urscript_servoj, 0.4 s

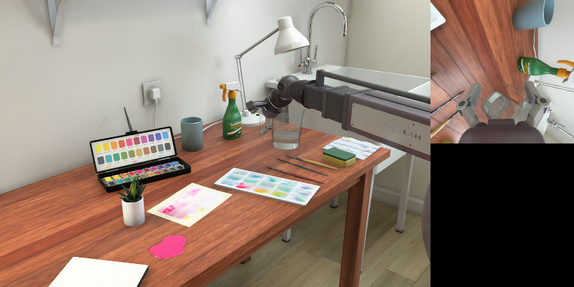R joints 42 63 67 11 -49 83, 615 -474 135, 58 -33 -74, 55 -51 66, 70. Torso joints 529. Camera 296 933 613, 30 -89 -36, -95 -31 -2
servoj([0.7352, 0.063, 0.067, 0.1903, -0.8559, 1.4573])
rq_move(0)
set_torso([0.529])

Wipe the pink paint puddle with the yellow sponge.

servoj([0.8906, 0.036, 0.040, 0.3469, -0.8808, 1.7392])
